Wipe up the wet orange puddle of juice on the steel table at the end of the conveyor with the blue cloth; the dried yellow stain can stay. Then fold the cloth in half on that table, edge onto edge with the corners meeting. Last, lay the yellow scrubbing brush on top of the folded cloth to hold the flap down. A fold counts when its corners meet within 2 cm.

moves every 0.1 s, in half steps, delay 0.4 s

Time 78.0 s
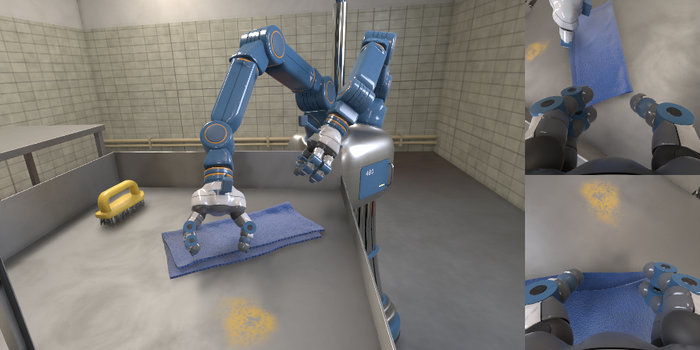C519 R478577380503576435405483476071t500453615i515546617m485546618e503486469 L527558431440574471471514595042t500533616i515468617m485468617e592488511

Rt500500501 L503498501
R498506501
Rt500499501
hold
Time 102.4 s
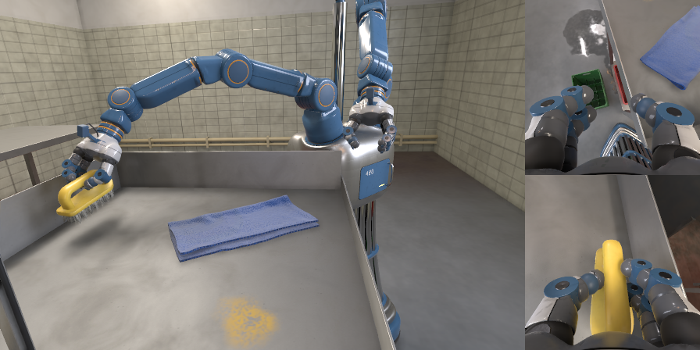C519 R395555422467572439406482530015t500480614i517519617m483517616e479498487 L566545441478577439406500534042t500533616i515468617m485468618e593458535

R605502493502516499500
R603504493502516499500t500510495i495488494m504493497
R603504493502514499500
R605504493502514499500
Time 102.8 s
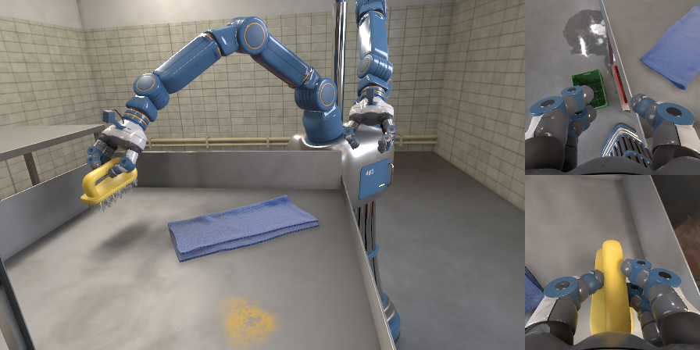C519 R413549421462571441409482537015t500480614i517518617m484516616e491477488 L566545441478577439406500534042t500533616i515468617m485468618e593458535

R604504495499514498500i494488493m504493496e517470527
R605504493499514498500e517476521
R601502494500516500500e529480504
R606504490500514500500e532484494
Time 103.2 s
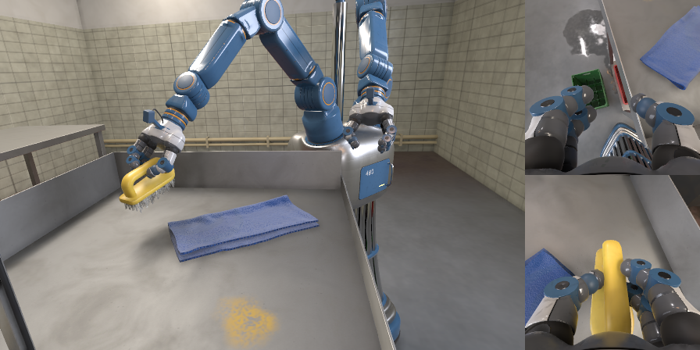C519 R436549419455572447414481547015t500480615i517518617m484516616e502464490 L566545441478577439406500534042t500533616i515468617m485468618e593458535

R604504491500514500500t500510494i493488493m505494496
R598502491502514499500
R588502494502514499500
R566502495500510500500
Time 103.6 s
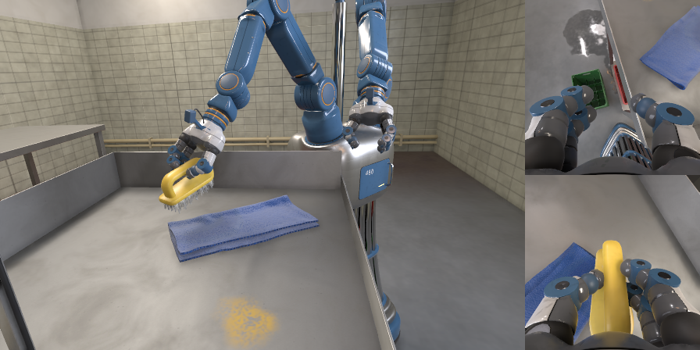C519 R459550417449572452420482557015t500480615i517518617m484516616e508458494 L566545441478577439406500534042t500533616i515468617m485468618e593458535

R545500497500506500500
R522500499i492488493m506494497
hold
hold
